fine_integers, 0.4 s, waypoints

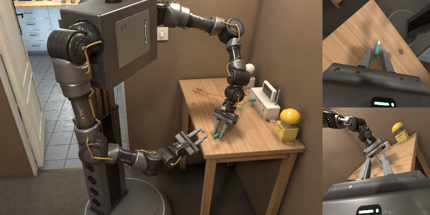R 396 106 89, 39 91 17, 87 -29 -40, 30. L 437 235 20, -13 -41 -90, -95 30 0, 30. Base. Camera 721 -839 849, -41 74 -53, 87 49 0
39634,10585,8932,-14224,-5562,-12685,2969,43707,23468,1981,16269,-22282,3754,2969,0,0,0

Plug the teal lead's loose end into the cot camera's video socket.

39630,10605,8962,-14227,-5546,-12684,2969,43610,23510,1757,16327,-22203,3666,0,-16,0,6
